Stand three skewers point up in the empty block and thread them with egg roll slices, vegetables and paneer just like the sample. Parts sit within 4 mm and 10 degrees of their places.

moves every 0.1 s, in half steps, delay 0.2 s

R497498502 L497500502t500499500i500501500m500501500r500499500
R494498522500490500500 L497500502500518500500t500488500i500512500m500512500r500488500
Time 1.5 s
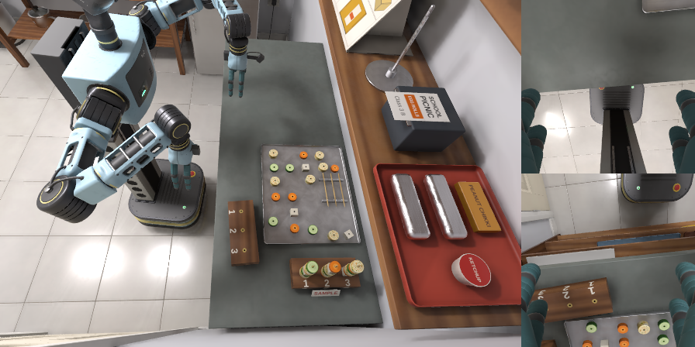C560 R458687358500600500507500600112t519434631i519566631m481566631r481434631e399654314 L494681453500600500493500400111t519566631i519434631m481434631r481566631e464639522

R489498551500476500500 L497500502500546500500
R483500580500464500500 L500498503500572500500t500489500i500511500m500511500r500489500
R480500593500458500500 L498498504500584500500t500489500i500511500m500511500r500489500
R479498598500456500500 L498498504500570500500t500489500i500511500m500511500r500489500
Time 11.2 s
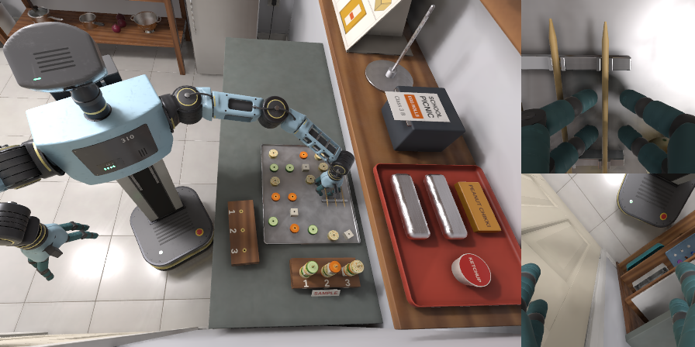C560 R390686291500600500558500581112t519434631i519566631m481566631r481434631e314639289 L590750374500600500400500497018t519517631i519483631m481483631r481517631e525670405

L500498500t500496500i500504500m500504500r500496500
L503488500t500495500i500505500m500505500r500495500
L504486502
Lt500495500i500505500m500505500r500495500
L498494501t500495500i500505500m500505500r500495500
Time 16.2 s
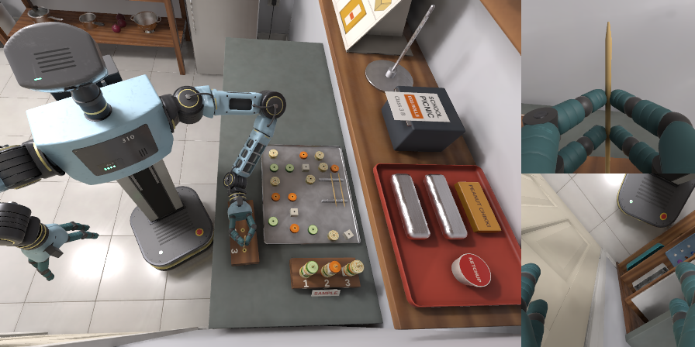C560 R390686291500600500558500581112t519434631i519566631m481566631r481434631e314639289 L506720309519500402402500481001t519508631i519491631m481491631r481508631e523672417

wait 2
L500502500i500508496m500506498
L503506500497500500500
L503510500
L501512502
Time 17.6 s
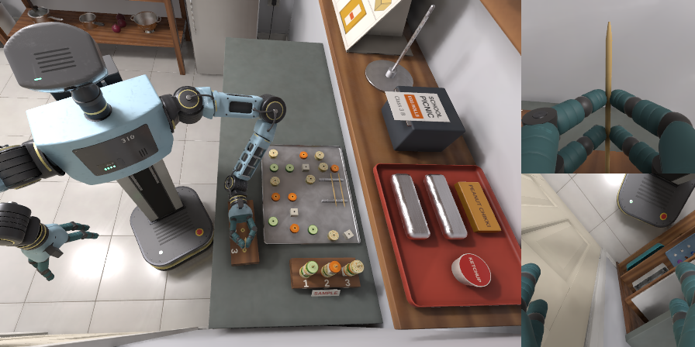C560 R390686291500600500558500581112t519434631i519566631m481566631r481434631e314639289 L507724309518499402402500482000t519508631i519492631m481491631r481508631e523674414

L498498501
hold
L501496504
hold
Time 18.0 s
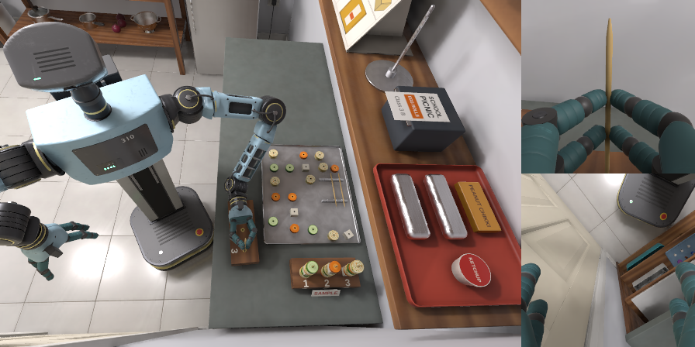C560 R390686291500600500558500581112t519434631i519566631m481566631r481434631e314639289 L507724308519499402402500481000t519508631i519492631m481491631r481508630e523674412

hold
hold
L498486501
L498476501
L496470505
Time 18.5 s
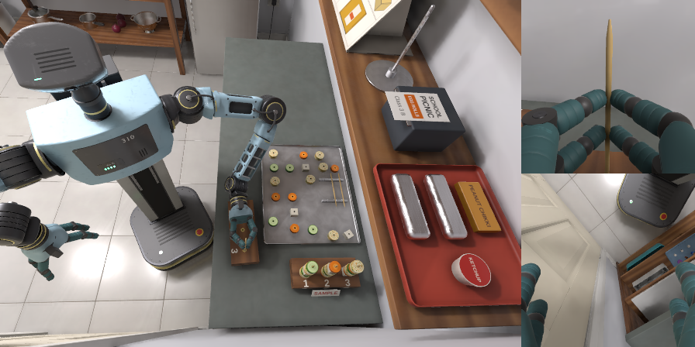C560 R390686291500600500558500581112t519434631i519566631m481566631r481434631e314639289 L507724308519499402402500481000t519508631i519492631m481491631r481508630e523674413

L494472509
hold
L496490505
hold
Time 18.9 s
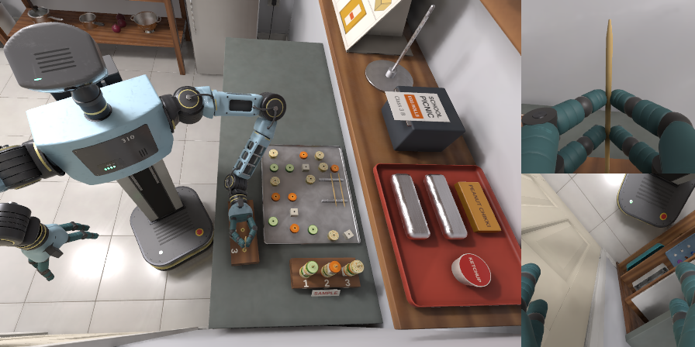C560 R390686291500600500558500581112t519434631i519566631m481566631r481434631e314639289 L507720309519499402402500481000t519508631i519492631m481491631r481508630e523672416

hold
Lt500496499m500507497r500494498
hold
L498502504
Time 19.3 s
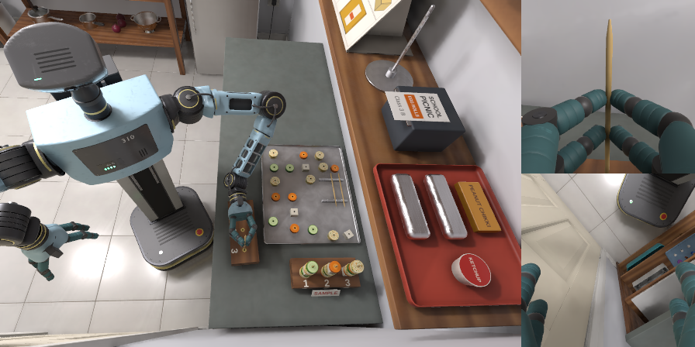C560 R390686291500600500558500581112t519434631i519566631m481566631r481434631e314639289 L506719309519499402402500481000t519508631i519492631m481491631r481508630e523672417

L498506504
L499510506
L499512506
L498512507
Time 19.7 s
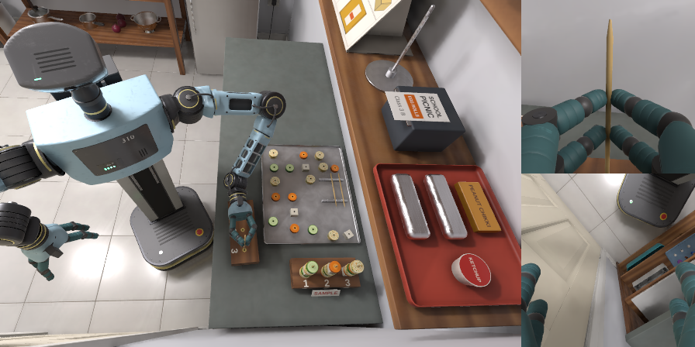C560 R390686291500600500558500581112t519434631i519566631m481566631r481434631e314639289 L506720310519499402402500481001t519509631i519492631m481491631r481509631e523672417

L496512505
L497512502
L499512498
L500512497
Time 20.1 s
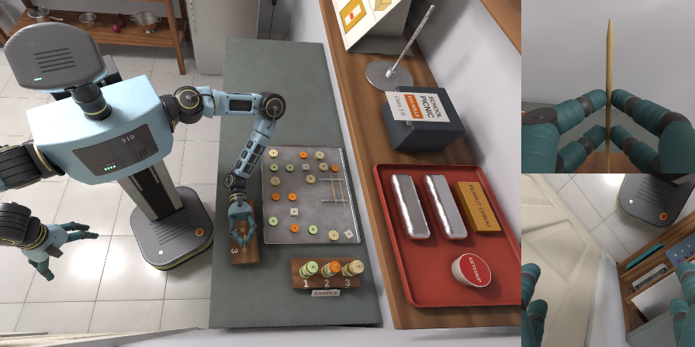C560 R390686291500600500558500581112t519434631i519566631m481566631r481434631e314639289 L506722310518499402402500482001t519509631i519492631m481491631r481509631e523673416

L501510494
L501508494
L501508494t500495498i500507497
L500508497
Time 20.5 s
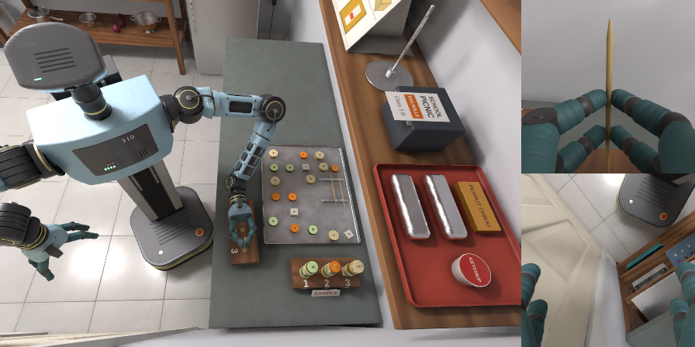C560 R390686291500600500558500581112t519434631i519566631m481566631r481434631e314639289 L506724309518499402402500482001t519509631i519492631m481491631r481509631e523674414

L498508501
L498510504
L498512504
L498512504
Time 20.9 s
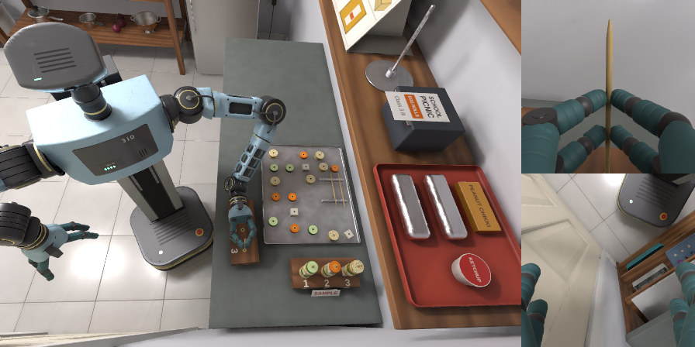C560 R390686291500600500558500581112t519434631i519566631m481566631r481434631e314639289 L506726309519499402402500481001t519509631i519492631m481491631r481509631e523675413

L498512501
L498512501
L498512501
L498512501
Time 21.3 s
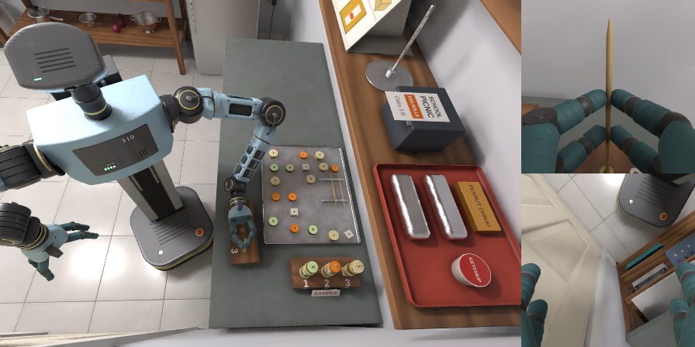C560 R390686291500600500558500581112t519434631i519566631m481566631r481434631e314639289 L506728309519499402402500481001t519509631i519492631m481491631r481509631e523676412

L498512501
L498510501
L500508503
hold
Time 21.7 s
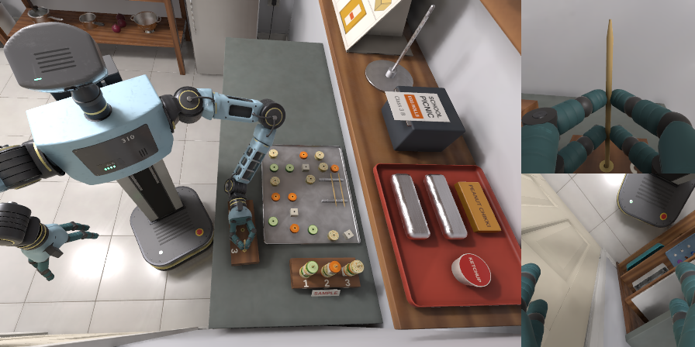C560 R390686291500600500558500581112t519434631i519566631m481566631r481434631e314639289 L506730309518499402402500481001t519509631i519492631m481491631r481508631e523677410

hold
L498498501
L498498501
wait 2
L498498504t500497498i500504498m500505498r500495498
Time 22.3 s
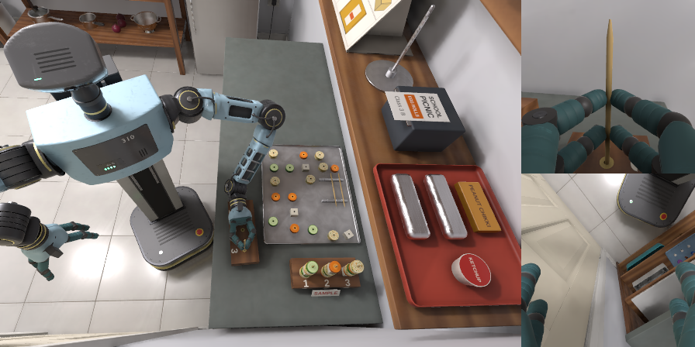C560 R390686291500600500558500581112t519434631i519566631m481566631r481434631e314639289 L506731309519499402402500481001t519509631i519492631m481491631r481508631e523677410

L498496511t500499500i500501500m500501500r500499500
L493488538t500501500i500499500m500499500r500501500
L493474570506500501500t500504500i500497500m500497500r500504500
L508456594516500501500t500506500i500495500m500494500r500506500
L533442600528500501500t500512500i500488500m500488500r500512500
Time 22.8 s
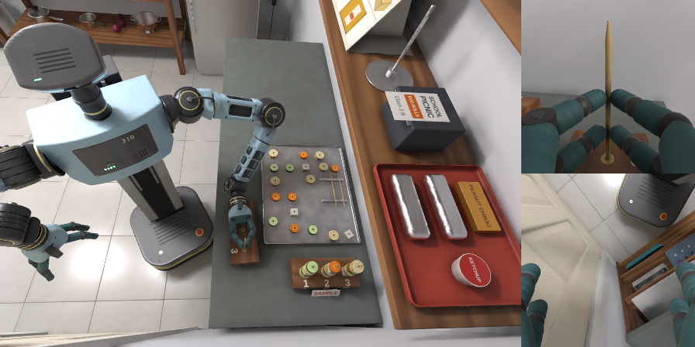C560 R390686291500600501558500581112t519434631i519566631m481566631r481434631e314639289 L506730312519500402402500481002t519509631i519491631m481491631r481509631e523677412

L562434589536502501500t500510500
L583430573541502501500i500492500
L597430562547502502500m500496500r500504500
L605432559550500503500
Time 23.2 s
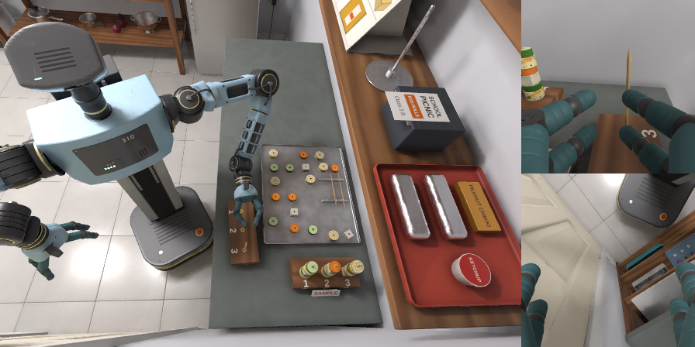C560 R390686291500600500558500581112t519434631i519566631m481566631r481434631e314639289 L512721328518516403402502482023t519520631i519481631m481481631r481519631e516665435

L606436560552500503500
L607444559554502502500
L610458560555502503500
L615470559557502502500
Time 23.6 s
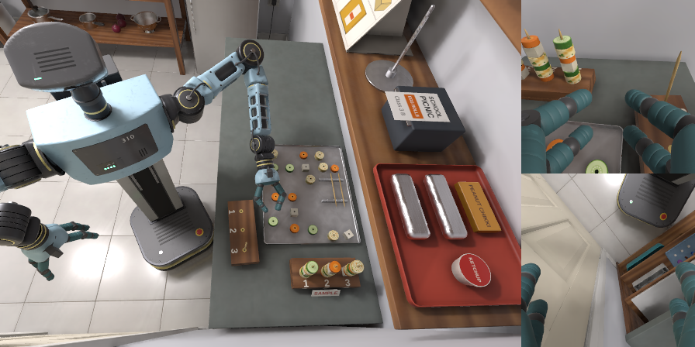C560 R390686291500600500558500581112t519434631i519566631m481566631r481434631e314639289 L530711338517544412402506483027t519522631i519478631m481478631r481522631e502653451

L617488562557500502500
L617506562558500501500
L615526559558500501500
L612542555557500502500
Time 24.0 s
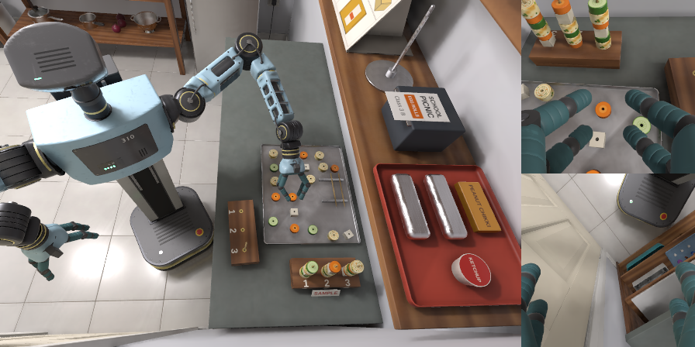C560 R390686291500600500558500581112t519434631i519566631m481566631r481434631e314639289 L550707348515570430401509488027t519522631i519478631m481478631r481522631e502646450

L608554554557498502500
L605562553556498501500
L603568553556500501500
L601572551553500500500
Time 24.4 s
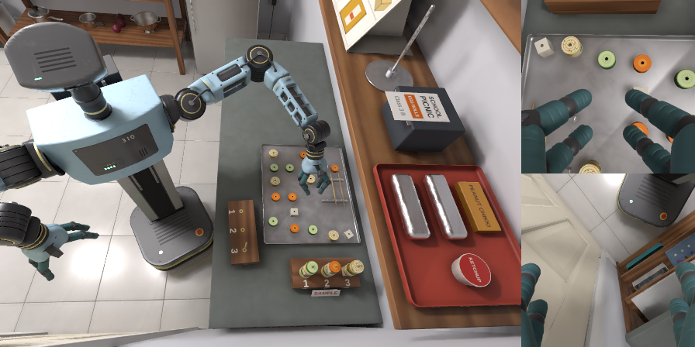C560 R390686291500600500558500581112t519434631i519566631m481566631r481434631e314639289 L569714358513589456401511491027t519522631i519478631m481478631r481522631e511650441

L599576551550500500500
L596576550547500499500
L585572549539500498500
L570562542529500498500
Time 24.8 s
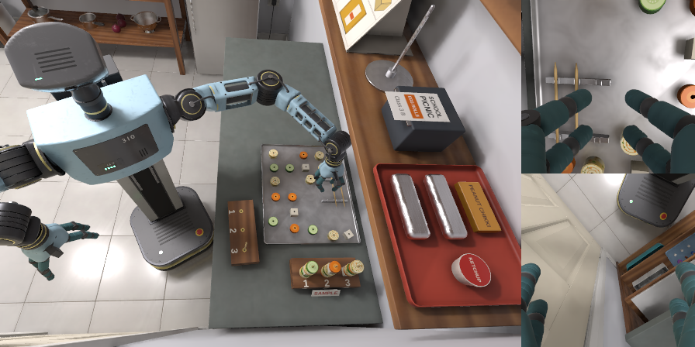C560 R390686291500600500558500581112t519434631i519566631m481566631r481434631e314639289 L587726368512598484401511495027t519522631i519478631m481478631r481522631e520663427

L545542529519502498500
L521522514510502497500
hold
hold
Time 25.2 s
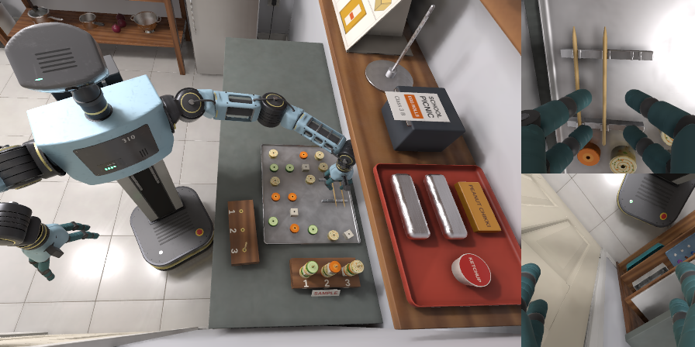C560 R390686291500600500558500581112t519434631i519566631m481566631r481434631e314639289 L598736375510599499401510496027t519522631i519478631m481478631r481522631e524673411

hold
hold
hold
hold
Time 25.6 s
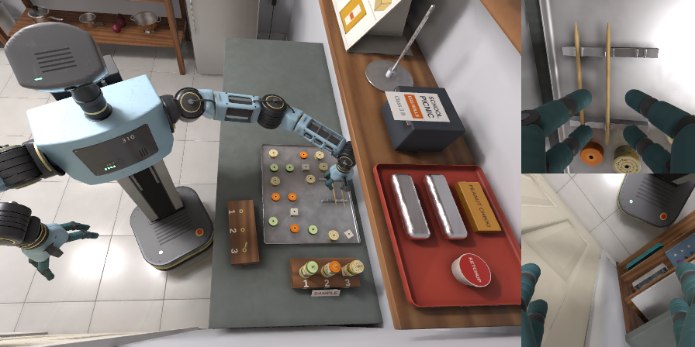C560 R390686291500600500558500581112t519434631i519566631m481566631r481434631e314639289 L598736375512599500401512497027t519522631i519478631m481478631r481522631e524673410

L494498499
hold
hold
hold
hold
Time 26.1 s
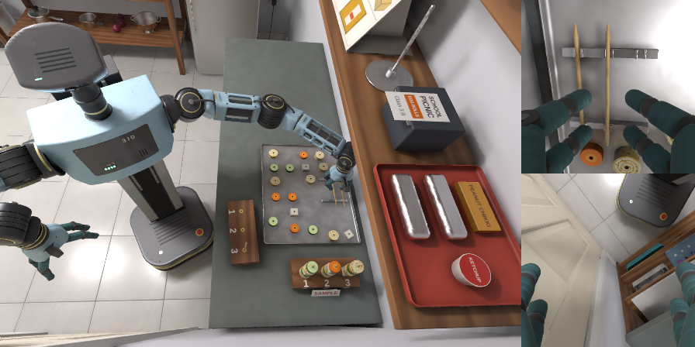C560 R390686291500600500558500581112t519434631i519566631m481566631r481434631e314639289 L598736375512599500401512497027t519522631i519478631m481478631r481522631e524673410

L503534500t500495500i500505500m500505500r500495500
L508566501
L508576501t500495500m500505500r500495500
L504556502t500495500i500505500m500505500r500495500
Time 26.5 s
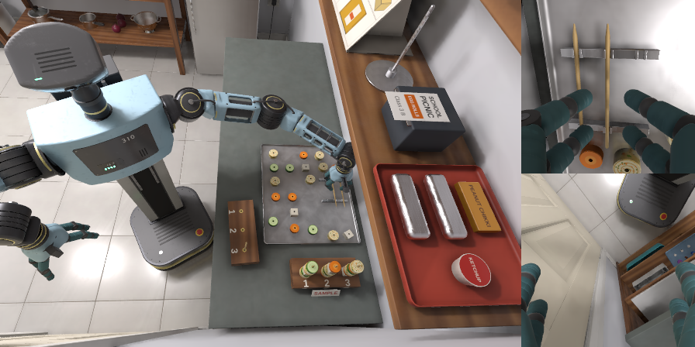C560 R390686291500600500558500581112t519434631i519566631m481566631r481434631e314639289 L598739375512599500401512497023t519520631i519480631m481480631r481520631e524674410

L500528503t500495500i500505500m500505500r500495500
L498510504t500495500i500505500m500505500r500495500
Lt500495500i500505500m500505500r500495500
Lt500495500i500505500m500505500r500495500
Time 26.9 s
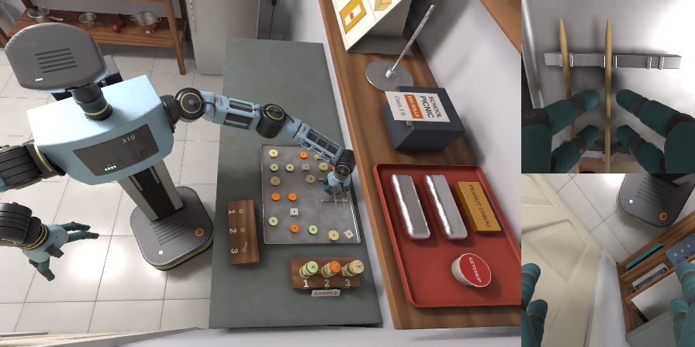C560 R390686291500600500558500581112t519434631i519566631m481566631r481434631e314639289 L600748375512599500401512497011t519514631i519486631m481485631r481515631e524678403

L497498500t500495500i500505500m500505500r500495500
Lt500495500i500505500m500505500r500495500
Lt500500499i500500499m500501500r500495500
Lt500497498i500504498m500505498r500496498
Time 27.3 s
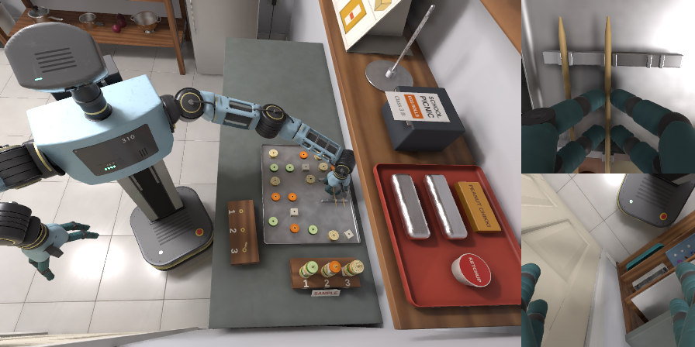C560 R390686291500600500558500581112t519434631i519566631m481566631r481434631e314639289 L600749375512599500401512497002t519509631i519490631m481490631r481509631e524678403

L497492500t500494497i500508496m500509496r500493496
L497486500
L496474501t500495498m500508496
L494468502i500508497
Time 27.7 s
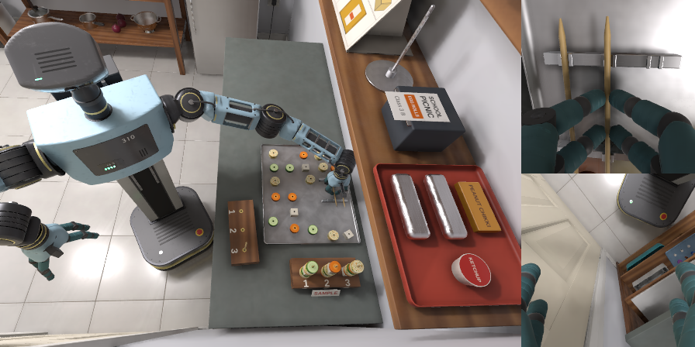C560 R390686291500600500558500581112t519434631i519566631m481566631r481434631e314639289 L600748375512599500401512497001t519508631i519491631m481491631r481508631e524678403

L494472502m500507497
Lr500493497
hold
hold
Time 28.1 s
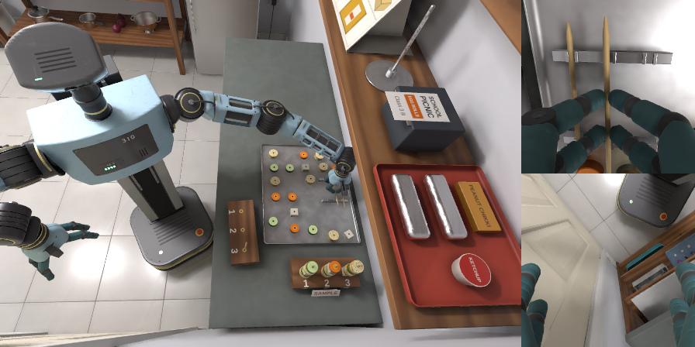C560 R390686291500600500558500581112t519434631i519566631m481566631r481434631e314639289 L599744375512599500401512497001t519507631i519491631m481492631r481509631e524676406

hold
L493472500494500499500
L484448499489498498500
L463424491478496497500
L436418478466496495500
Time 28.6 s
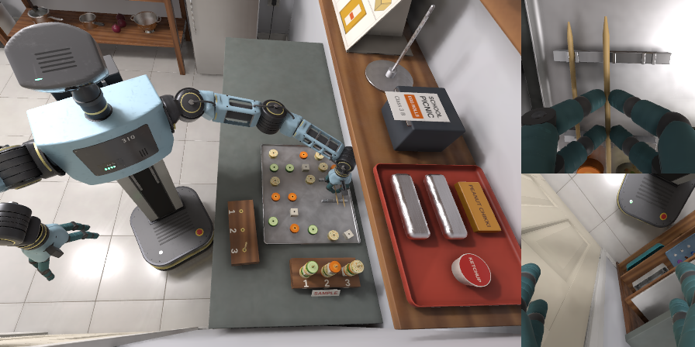C560 R390686291500600500558500581112t519434631i519566631m481566631r481434631e314639289 L599743375512599500401512497001t519507631i519491631m481492631r481509631e524676407

L408428464457496493500
L387446453450496493500
L375462447445496494500
L371472445442494496500e445402577
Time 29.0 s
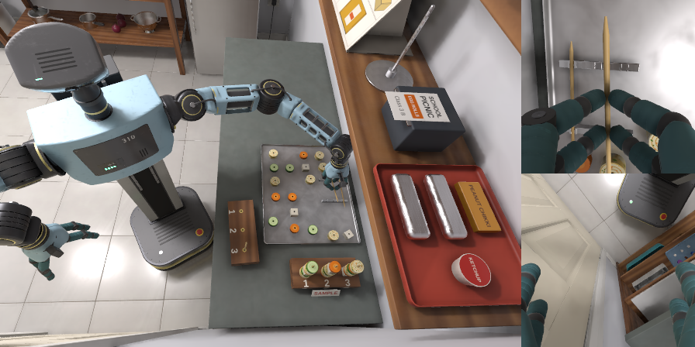C560 R390686291500600500558500581112t519434631i519566631m481566631r481434631e314639289 L592731371516597484401515493001t519507631i519491631m481492631r481509631e521666425

L372474447439494496500e442422566
L375474447436492495500
L375474447436492495500
L376476446435494494500
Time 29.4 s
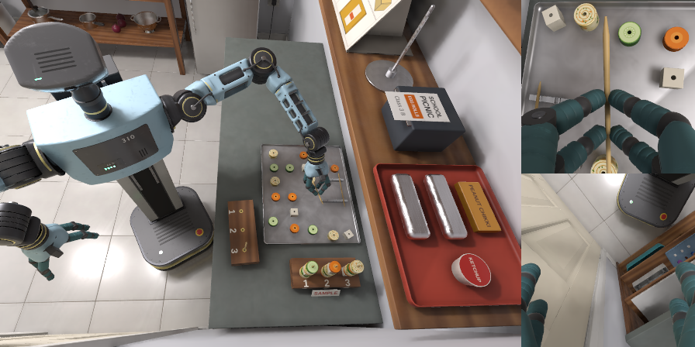C560 R390686291500600500558500581112t519434631i519566631m481566631r481434631e314639289 L571725361521587455402517485001t519507631i519491631m481492631r481509631e512649439

L375476444435494494500
L375476441436494491500
L374476440437494493500
L374476440438494491500
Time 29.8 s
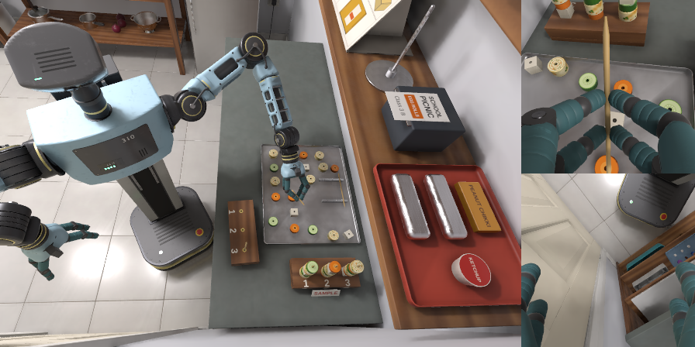C560 R390686291500600500558500581112t519434631i519566631m481566631r481434631e314639289 L551721352527564428404513476001t519507631i519491631m481492631r481509631e504642446

L376476439440494493500
L377478440442494493500
L378492442447494493500
L381508442452494493500
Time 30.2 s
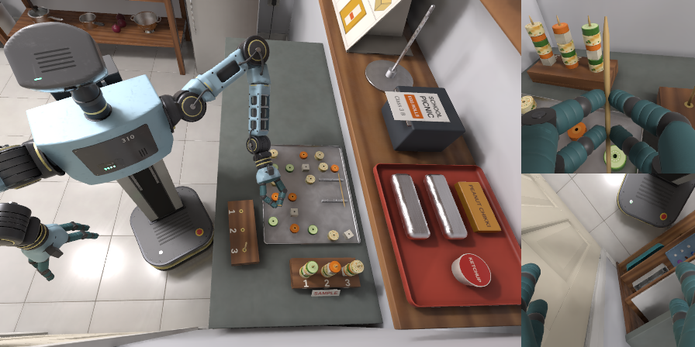C560 R390686291500600500558500581112t519434631i519566631m481566631r481434631e314639289 L530716341533534412406508468001t519507631i519491631m481492631r481509631e507645445

L393526448461496495500
L410534458472498496500
L441528475483498498500
hold
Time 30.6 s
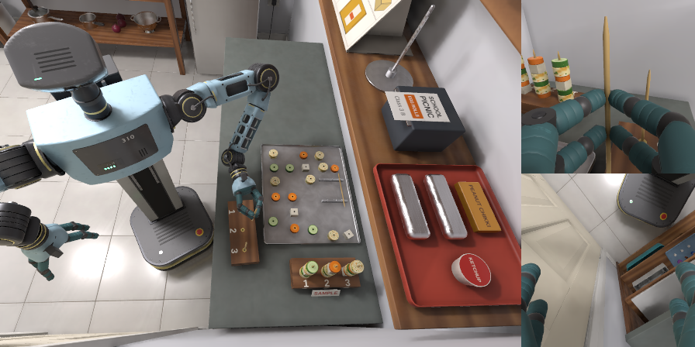C560 R390686291500600500558500581112t519434631i519566631m481566631r481434631e314639289 L511716331537507407407502463001t519507631i519491631m481492631r481509631e517663434

hold
L496500501
hold
hold
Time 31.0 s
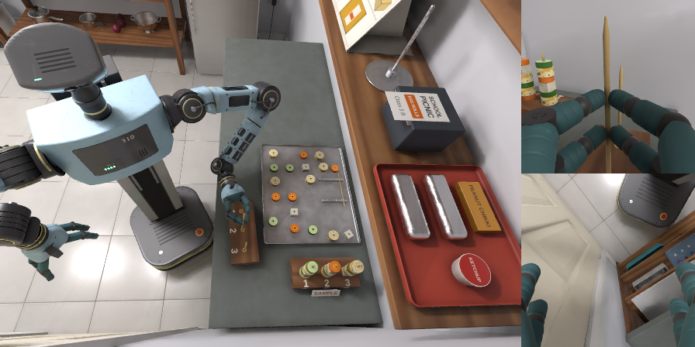C560 R390686291500600500558500581112t519434631i519566631m481566631r481434631e314639289 L504720328538500407407500462001t519507631i519491631m481492631r481509631e519674428

L502508503
L502514506
L502514506
L501508504t500497499
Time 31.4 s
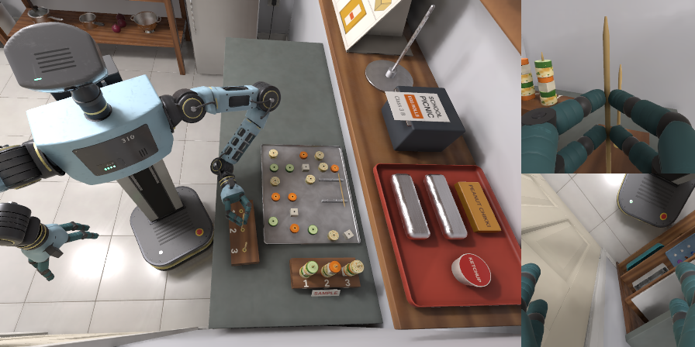C560 R390686291500600500558500581112t519434631i519566631m481566631r481434631e314639289 L504720327538500407407500462001t519507631i519491631m481492631r481509631e519674428

hold
hold
hold
hold
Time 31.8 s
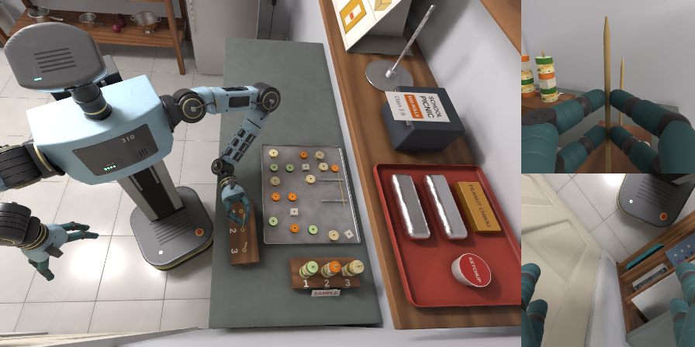C560 R390686291500600500558500581112t519434631i519566631m481566631r481434631e314639289 L504722328538500407407500462001t519508631i519491631m481492631r481509631e519675427

hold
L500498503
hold
L500500503
L500500503
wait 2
L498502501
L497506502
L498510501
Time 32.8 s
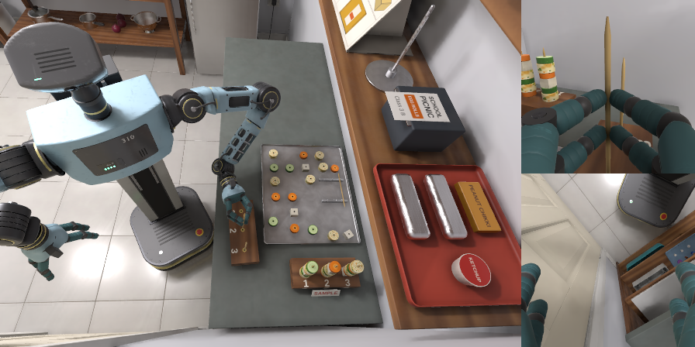C560 R390686291500600500558500581112t519434631i519566631m481566631r481434631e314639289 L504722328538500407407500462001t519508631i519491631m481492631r481509631e519674428

L498510501
L499510498
L500510497
L502508496
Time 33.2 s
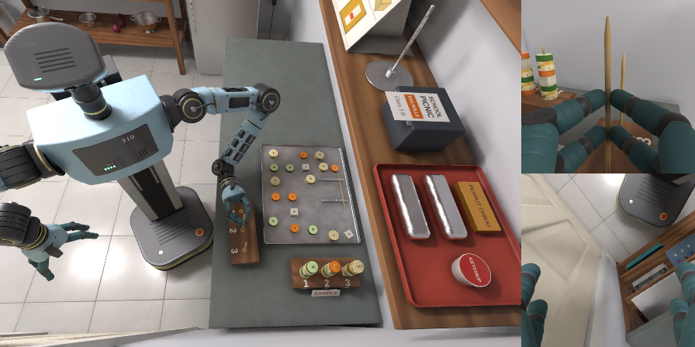C560 R390686291500600500558500581112t519434631i519566631m481566631r481434631e314639289 L504724328538500407407500462001t519508631i519491631m481492631r481509631e519675427

L502508496
L500508497
L498510501
L498512504
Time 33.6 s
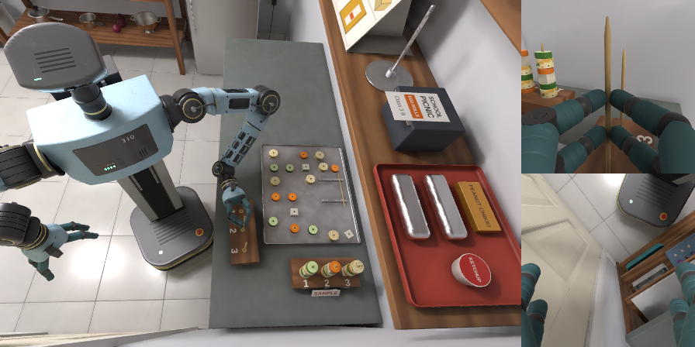C560 R390686291500600500558500581112t519434631i519566631m481566631r481434631e314639289 L505725327538500407407500462001t519508631i519491631m481492631r481509631e519677426

L498512504
L497512502
L498512501
L498512501
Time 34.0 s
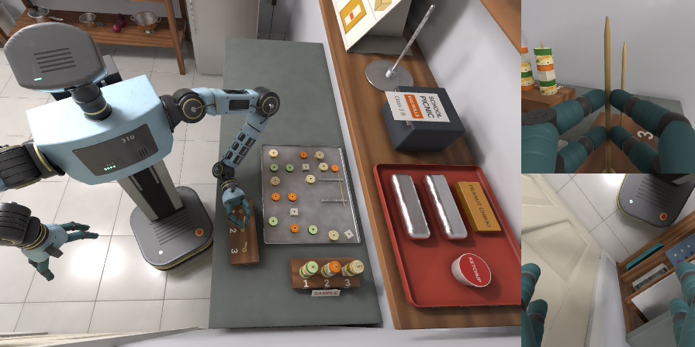C560 R390686291500600500558500581112t519434631i519566631m481566631r481434631e314639289 L505727328538500407407500462001t519508631i519491631m481492631r481509631e519678425

L500512503
L498512501
L498512501
L498510501
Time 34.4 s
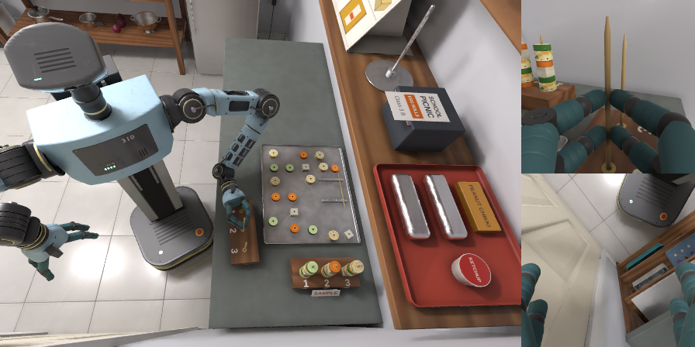C560 R390686291500600500558500581112t519434631i519566631m481566631r481434631e314639289 L505729328538500407407500462001t519508631i519491631m481492631r481509631e518679425

hold
hold
hold
L498500504i500506498m500505498r500494498
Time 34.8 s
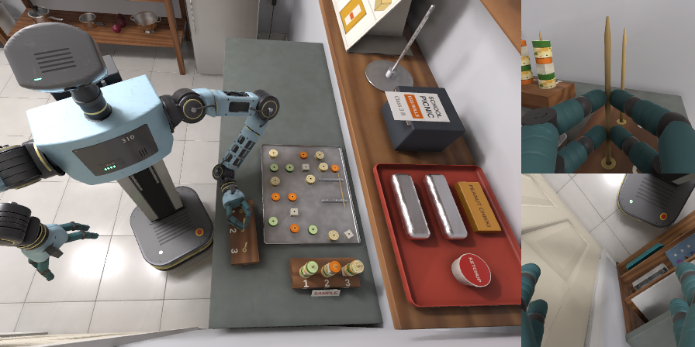C560 R390686291500600500558500581112t519434631i519566631m481566631r481434631e314639289 L504731328538500407407500462001t519508631i519491631m481492631r481509631e518681424

L496498511t500499499i500502499m500502499r500498499
L487488540503500500500t500501500i500499500m500499500r500501500
L485476569506500501500t500503500i500497500m500497500r500503500
L507468592518502501500t500505500i500495500m500494500r500505500
L542470596531504501500t500513500i500488500m500487500r500512500
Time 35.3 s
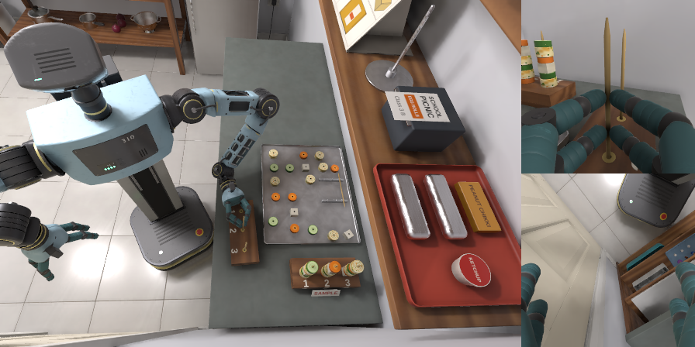C560 R390686291500600500558500581112t519434631i519566631m481566631r481434631e314639289 L503730331538501407407500462002t519509631i519491631m481491631r481509631e518680425

L583476583542504503500r500511500e458348580
L609484565548504504500
L625490553551502504500
L630492549555502503500
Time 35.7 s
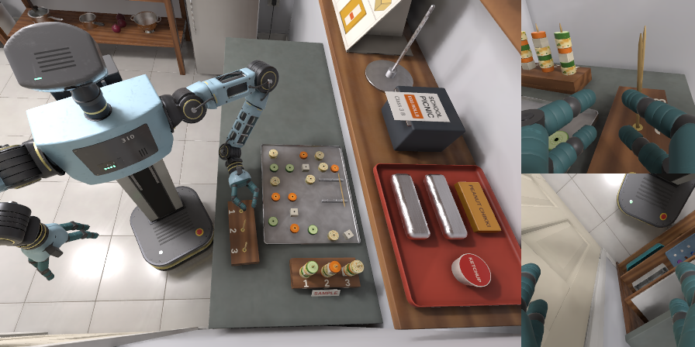C560 R390686291500600500558500581112t519434631i519566631m481566631r481434631e314639289 L511726346535518408407506465024t519520631i519481631m481480631r481519631e515660437

L631492551558502504500
L631492551561502504500
L631492551564502505500
L630492549564502505500
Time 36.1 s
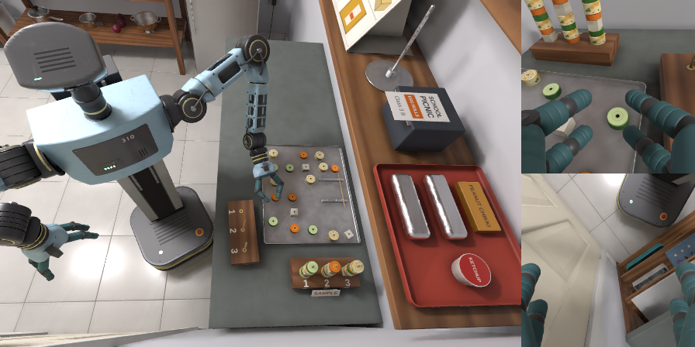C560 R390686291500600500558500581112t519434631i519566631m481566631r481434631e314639289 L533726354533547418406514470027t519522631i519478631m481478631r481522631e505641445

L631490547564502505500e517476467
L631492547562502506500e533492457
L631492547562502506500e544510452
L631496547562502506500
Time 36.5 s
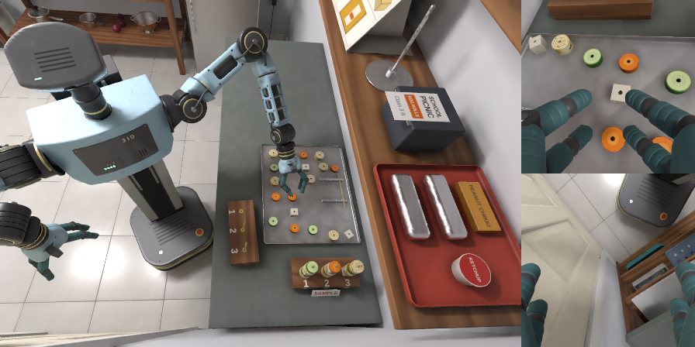C560 R390686291500600500558500581112t519434631i519566631m481566631r481434631e314639289 L556726362530575440405521478027t519522631i519478631m481478631r481522631e504635443

L631496547561504504500
L629500545557504502500
L624508544553502500500
L617520552547500499500e544702442
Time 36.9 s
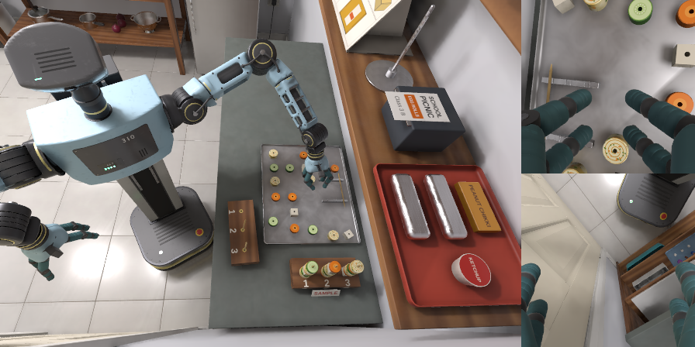C560 R390686291500600500559500581112t519434631i519566631m481566631r481434631e314639289 L578725370525592469403523489027t519522631i519478631m481478631r481522631e512640435

L602538558538496501500e531696421
L584552552531496501500e522646400
L555548529524498502500
hold
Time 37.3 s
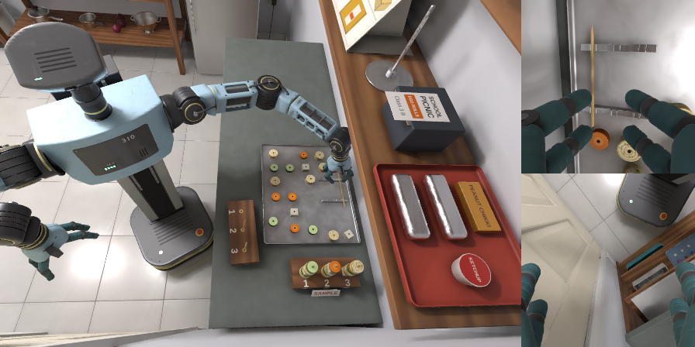C560 R390686291500600500558500581112t519434631i519566631m481566631r481434631e314639289 L598728379524597492403524496027t519522631i519478631m481478631r481522631e520668427

hold
hold
hold
hold
